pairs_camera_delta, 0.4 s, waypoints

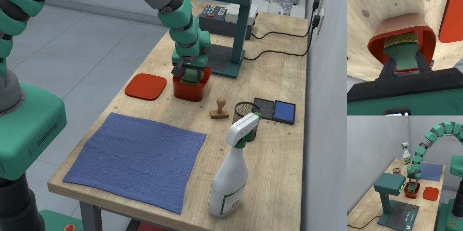R 64 -141 1321, 11 48 87, -96 -19 23, 45. Camera 747, 6 -80 -60

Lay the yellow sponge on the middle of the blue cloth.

position x=+3 y=-43 z=-33 grip=-1
